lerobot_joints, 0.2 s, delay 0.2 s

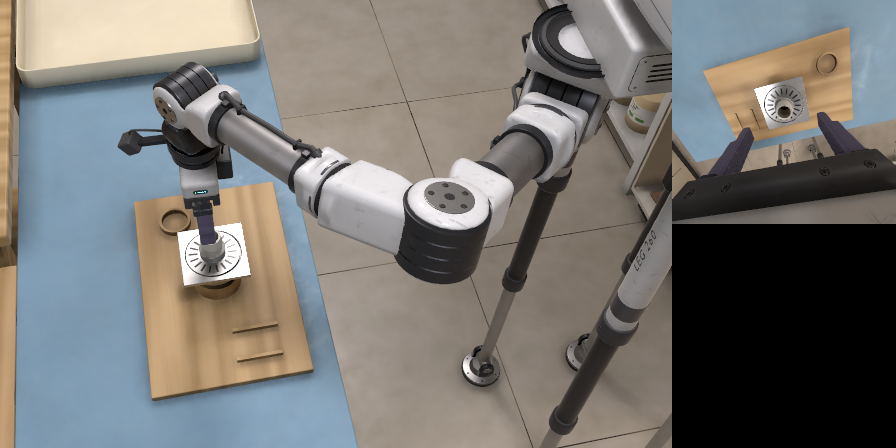R joints -51 105 92 104 -104 -85 -52, 735 -15 196, 1 0 -100, 0 -100 0, 89. Torso joints 672. Base. Camera 705 743 1156, -12 -59 -80, -98 18 2
{"j1.pos": -50.8, "j2.pos": 104.6, "j3.pos": 91.7, "j4.pos": 104.0, "j5.pos": -103.6, "j6.pos": -84.7, "j7.pos": -52.4, "grip.pos": 81, "t1.pos": 672.4, "forward.pos": 0.0, "left.pos": 0.0, "turn_left.pos": 0.0}

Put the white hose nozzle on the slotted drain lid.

{"j1.pos": -50.8, "j2.pos": 104.9, "j3.pos": 91.2, "j4.pos": 103.5, "j5.pos": -104.4, "j6.pos": -85.5, "j7.pos": -52.1, "grip.pos": 100, "t1.pos": 672.3, "forward.pos": 0.0, "left.pos": 0.0, "turn_left.pos": 0.0}
